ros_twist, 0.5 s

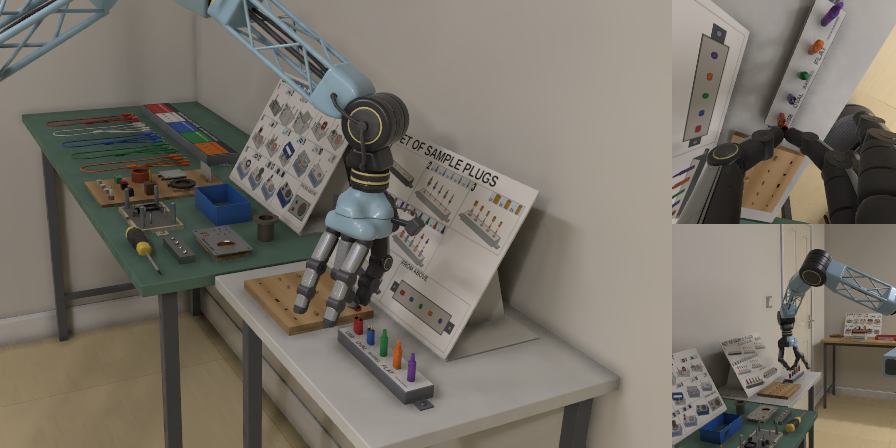R 749 -40 91, -7 -4 -100, -84 -54 7, 0, tips 0 -13 176, 30 98 175, 0 11 178, -30 98 175. Camera 367 -1213 676, 26 90 -36, 96 -27 3

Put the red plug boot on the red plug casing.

twist: {linear: {x: 0.006, y: -0.004, z: -0.020}, angular: {x: 0.02, y: -0.01, z: 0.03}}
gripper: {position: 0.000}
thumb: {thumb_x: 0.000, thumb_y: 0.000, thumb_z: 0.000}
index: {index_x: 0.000, index_y: 0.000, index_z: 0.000}
middle: {middle_x: 0.000, middle_y: 0.000, middle_z: 0.000}
ring: {ring_x: 0.000, ring_y: 0.000, ring_z: 0.000}
